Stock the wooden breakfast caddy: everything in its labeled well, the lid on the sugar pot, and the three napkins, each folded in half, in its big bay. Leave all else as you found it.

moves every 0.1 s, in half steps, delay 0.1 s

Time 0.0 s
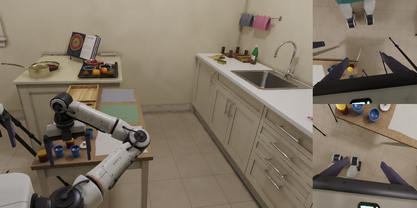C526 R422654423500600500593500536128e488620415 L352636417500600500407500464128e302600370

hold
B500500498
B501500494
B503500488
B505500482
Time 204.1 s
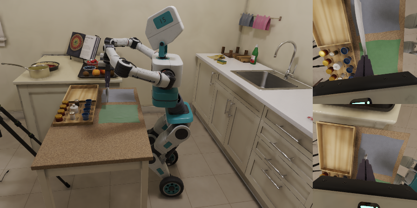C526 R410644668489599498598511517002e458588730 L420643610490599498598510517002e460589543

R452494553497502517500 L450496553497502517500
R452494553497500519500 L450496551497502519500
R449494547499500518500 L449494547497500519500
R448496541499500516500 L446494542499500518500
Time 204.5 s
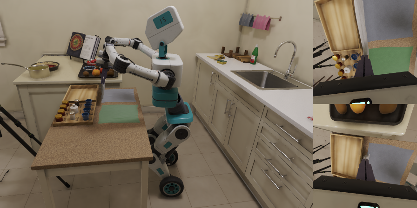C526 R399642680476597496596524516002e462591739 L409642621477597495596523516002e456587555

R445498534497502519500 L443498532499500520500
R442498526497502519500 L441500524498500521500
R440498517497500519500e503504506 L440500517497502519500
R437500509497500519500 L437500509497502519500
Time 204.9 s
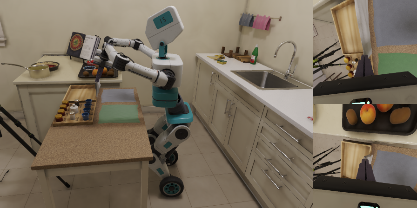C526 R387642687464593494592536515002e464593742 L397642628464593494592537515002e454587564

R438502505497500519500 L438502503497500519500
R439504500497500519500 L439502500497500517500
R441504498497500517500 L441504498498500514500
R444502495498500514500 L444504495498500514500
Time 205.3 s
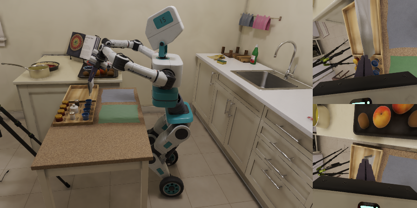C526 R373642688452587492586548514002e462595741 L383642629453588492587548514002e452589569

R448504495498500513500 L448504495498500513500
R450506494498500511500 L450506494498500511500
R450506494497500509500 L450506492498500511500
R450506492499500508500 L450506492500500510500
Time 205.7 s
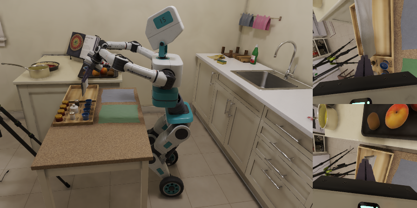C526 R361644686445583491582555514002e459597738 L371644628446583491582555513002e451591572

R452506492500500510500 L452506492499500508500
R452506492500500510500 L454506492499500508500
R454506494499500508500 L454506494499500508500
R461506495499502506500 L459508495499500506500
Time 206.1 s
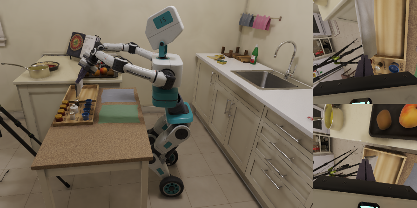C526 R351645685441580490579560514002e455600732 L361645626441580490579560513002e450594576

R463508496499502506500 L462508494499500506500
R467508496499500506500 L467506496499500506500
R471510495 L471508495
R473508497 L475510496498500502500
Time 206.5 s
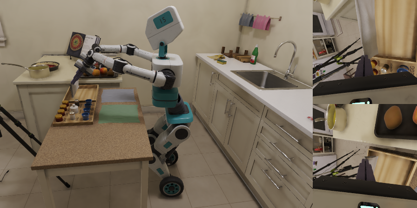C526 R343647684438578490576563513002e451602726 L353647625438578490577563513002e449598580

R477508496500500502500 L477510498
R481508497 L479508496
R483506497 L483506497500500502500
R486504498498500502500 L487504498
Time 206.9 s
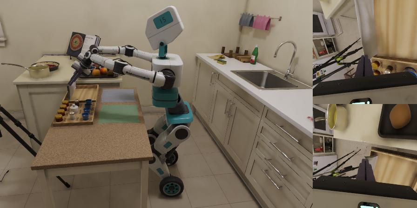C526 R338649683437577490576564513002e449604721 L348649624437577489576563513002e449601585

R492504499 L492504499
R496504501 L494502501500500502500
hold
R498500500
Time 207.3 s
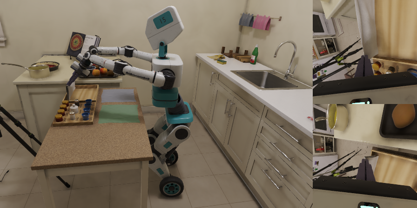C526 R336650683436577489575564512002e448605719 L346649624437577490575564513002e449602587

hold
hold
hold
hold
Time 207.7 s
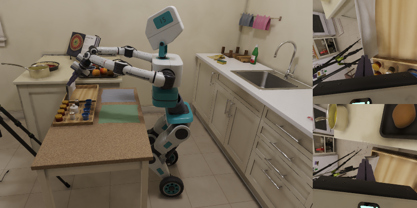C526 R336650683436577489575564512002e448605719 L346649624436577490575564513002e449602586

hold
hold
hold
hold
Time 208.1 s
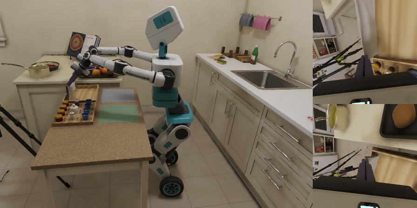C526 R336650683436577489575564512002e448605719 L346649624436577490575564513002e449602586

hold
hold
hold
hold
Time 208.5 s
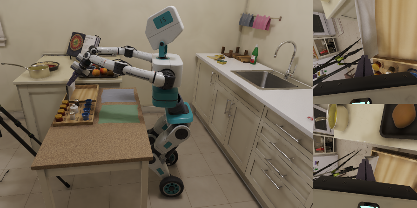C526 R336650683436577489575564512002e448605719 L346649624436577490575564513002e449602586

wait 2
R500502500 L500502500
R502504500 L502506500
R504508501 L504510501
R505512503 L504512501
R509514503 L509514503
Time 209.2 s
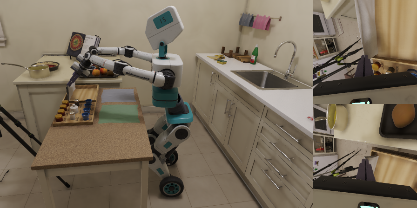C526 R337651683436577490575564512002e448605720 L346651624436576490575564513002e449602585

R511516502 L511516502
R513514502 L513514502
R515512504 L515512504
R517512503 L517510503
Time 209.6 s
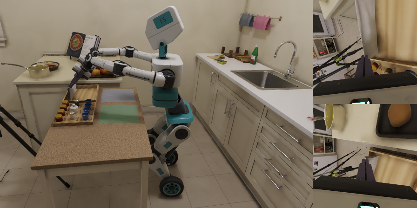C526 R339654683436576489575565512002e449606723 L349654625436576490575565513002e449603583

R517512503 L516510501
R517512503 L516512501
R517512503 L517514503
R517514503 L517514503
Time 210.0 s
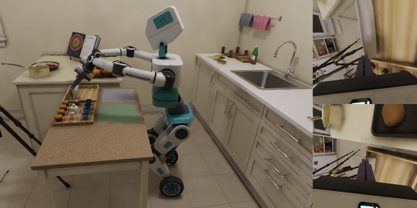C526 R343657684436576490575565512002e451607728 L352656625436576490575565513002e448602579

R517516503e507496515 L519516503
R518516501 L519516503
R519514503 L518516501
R519516503 L516516501500500498500
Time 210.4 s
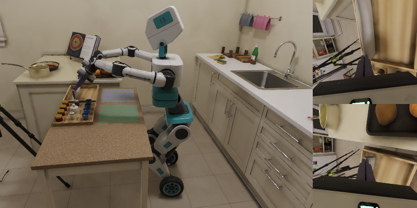C526 R346660684436576490575565512002e453607731 L356660626436576490575565513002e448602576

R517516503 L517516503
R515514504 L517516503
R513512502 L514512502
R510510500 L508508501
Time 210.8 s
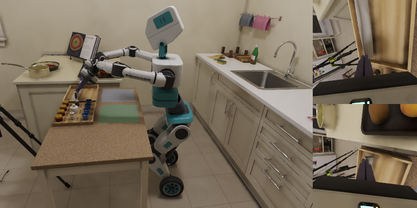C526 R350663685436576489575565512002e455608735 L360663627437577490576564513002e448603574

R506506501 L504506501
hold
L502500500
hold
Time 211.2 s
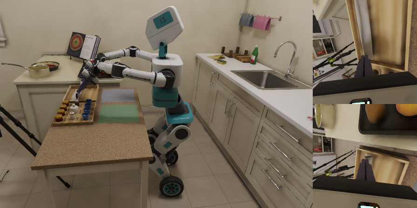C526 R352665685436576489575564512002e456608736 L361665627437577489576564513002e448603574

hold
hold
R502502502 L502502502
R504504501 L504504501
R509508503 L508508501
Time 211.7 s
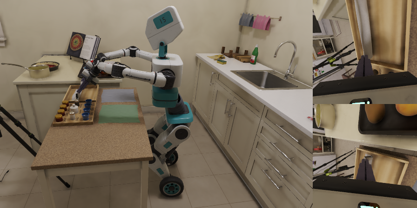C526 R352665685436576489575564512002e456608736 L362665627437577490576564513002e448603574

R513512502 L513512502e501496496
R514516502 L514514502e501494496
R517516503 L517516503
R519516503 L517518503
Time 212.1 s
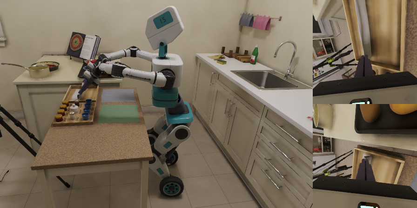C526 R355668686436576489575564512002e457609738 L365667627437577490576564513002e448602573

R519518503 L519518503
R516518501 L518516501
R517516503 L516516501
R517516503 L517516503
